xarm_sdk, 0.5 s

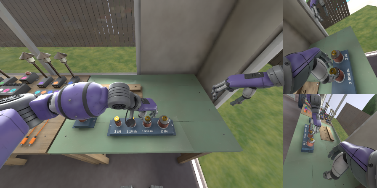R 399 -348 218, 0 0 -100, 57 82 1, 50, tips 14 15 124, 24 79 125, 7 79 125, -10 40 66. L 379 -31 106, 1 0 -100, -44 90 0, 30, tips 15 -24 124, 24 -69 125, 7 -69 125, -10 -40 66. Base. Head 0 48. Camera 152 0 526, 67 0 -74, 0 -100 0
right.set_servo_cartesian([399.2, -347.5, 218.0, 179.7, 0.0, 145.1])
right.set_gripper_position(439)
right.move_thumb(14.4, 14.7, 124.4)
right.move_index(23.5, 79.4, 125.5)
right.move_middle(6.6, 79.1, 125.2)
right.move_ring(-9.9, 39.9, 66.2)
left.set_servo_cartesian([378.6, -31.3, 106.3, -179.8, 0.2, -153.9])
left.set_gripper_position(263)
left.move_thumb(15.0, -24.3, 124.1)
left.move_index(24.0, -69.1, 125.2)
left.move_middle(6.5, -68.9, 125.1)
left.move_ring(-9.8, -40.0, 65.7)
base.move(0.0, 0.0, 0.0)
head.move(-0.1, 48.0)

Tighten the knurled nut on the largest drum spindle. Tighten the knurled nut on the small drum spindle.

right.set_servo_cartesian([399.0, -347.3, 217.8, 179.7, 0.0, 145.1])
right.set_gripper_position(437)
right.move_thumb(14.5, 14.5, 124.3)
right.move_index(23.5, 79.6, 125.5)
right.move_middle(6.5, 79.2, 125.2)
right.move_ring(-9.9, 40.3, 66.0)
left.set_servo_cartesian([378.0, -31.5, 95.3, -179.8, 0.2, -150.5])
left.set_gripper_position(266)
left.move_thumb(15.3, -24.2, 124.1)
left.move_index(24.0, -69.2, 125.2)
left.move_middle(6.5, -69.1, 125.2)
left.move_ring(-9.8, -40.3, 65.4)
base.move(0.1, 0.0, 0.0)
